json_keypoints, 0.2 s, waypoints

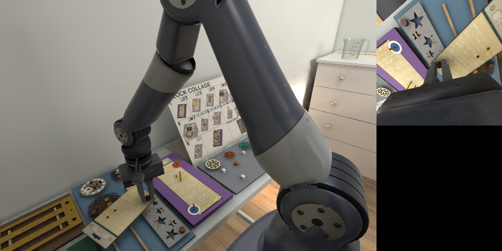R 437 137 77, 0 0 -100, 21 98 0, 14. Base. Camera -15 310 537, 71 -54 -46, -63 -77 -7
{"arm": {"points": [437.5, 137.6, 197.5, 433.7, 120.5, 77.5, 441.0, 154.2, 77.4]}, "base": [0.0, 0.0, 0.000]}

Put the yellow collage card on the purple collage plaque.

{"arm": {"points": [427.9, 114.7, 199.2, 420.4, 107.4, 79.3, 434.5, 121.5, 79.2]}, "base": [0.5, 0.4, 0.000]}
